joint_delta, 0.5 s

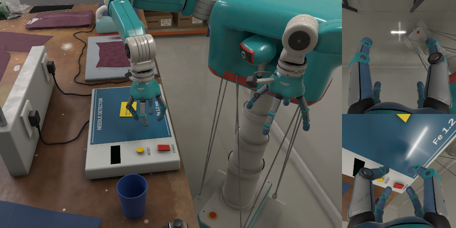R joints 93 57 -91 100 -78 68 121, 483 -189 120, 5 13 -99, -47 88 9, 54, tips 0 -35 123, 34 0 123, 0 32 123, -32 0 123. L joints 104 57 -82 116 -69 84 -11, 378 148 219, 0 0 -100, 0 -100 0, 126, tips 0 73 123, 73 0 123, 0 -73 123, -73 0 123. Torso joints 479. Camera 1016 271 672, -65 -46 -61, -59 81 2

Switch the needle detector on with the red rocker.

R538316508321527602361482t500508499i493500499m500494499r505500499
